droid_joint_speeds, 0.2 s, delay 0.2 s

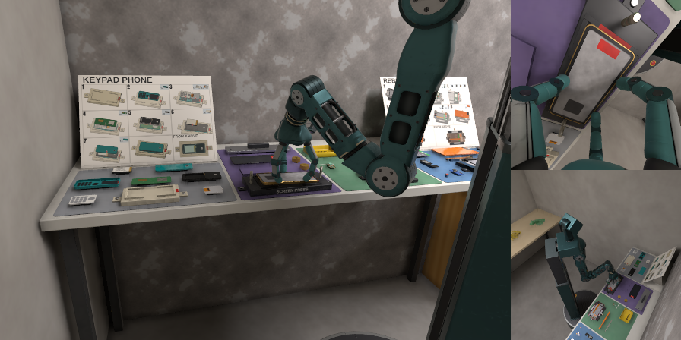R joints 8 -3 135 -22 -101 -150, 357 -75 846, -2 5 -100, -66 75 5, 78, tips 0 -53 152, 39 22 152, -38 22 152. Torso joints 638. Base. Camera 58 758 1198, 41 -84 -36, -89 -45 3

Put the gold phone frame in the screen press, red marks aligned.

[-0.07, -0.03, -0.02, -0.09, 0.06, 0.05, 0.57, 0.000, 0.000, 0.000, 0.000, 0.000, 0.000, 0.000, 0.000, 0.000, 0.000, 0.000, 0.000, 0.00]
